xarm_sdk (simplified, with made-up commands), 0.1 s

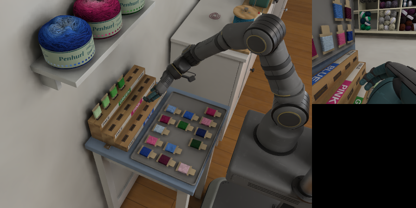R 532 22 118, 69 5 -72, -4 100 4, 43, tips 12 12 105, 18 67 106, 3 67 105. Base. Camera 184 726 922, 28 -61 -74, -91 -42 0
arm.set_servo_cartesian([532.5, 21.6, 118.1, 177.2, 43.5, -179.6])
arm.set_gripper_position(453)
arm.move_thumb(12.3, 11.6, 104.7)
arm.move_index(18.3, 66.9, 105.7)
arm.move_middle(3.4, 67.3, 105.5)
base.move(0.0, 0.0, 0.0)

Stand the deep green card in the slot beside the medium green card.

arm.set_servo_cartesian([494.9, 23.1, 105.1, 177.1, 31.5, -179.6])
arm.set_gripper_position(457)
arm.move_thumb(12.3, 11.3, 104.7)
arm.move_index(18.3, 67.2, 105.8)
arm.move_middle(3.4, 67.5, 105.5)
base.move(0.0, -0.1, 0.0)
